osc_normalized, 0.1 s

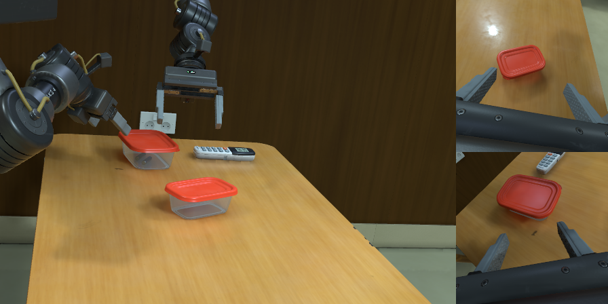R 262 181 113, 22 73 -64, 96 -29 0, 79. L 445 169 158, 30 -71 -64, -92 -39 1, 110. Camera 825 -1073 474, -22 94 -28, 96 26 11

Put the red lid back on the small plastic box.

done
